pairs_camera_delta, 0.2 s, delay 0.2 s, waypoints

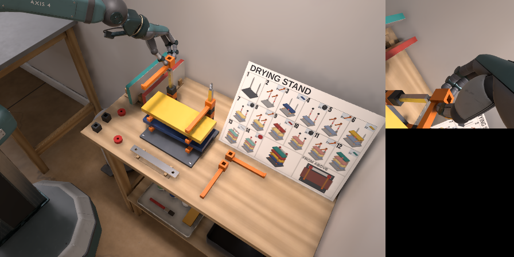R -78 -222 933, 36 74 56, 55 -66 52, 20, tips 15 31 123, 23 66 125, 7 66 125. Base. Camera 874, 1 -61 -79

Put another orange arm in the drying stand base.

position x=+1 y=+18 z=+23 rotation rx=-0.6 ry=+0.9 rz=-0.5 grip=-15 thumb thumb_x=+2 thumb_y=+18 thumb_z=-6 index index_x=-1 index_y=-9 index_z=-2 middle middle_x=-1 middle_y=-9 middle_z=-3 | base forward=+0 left=+0 turn_left=+0.0
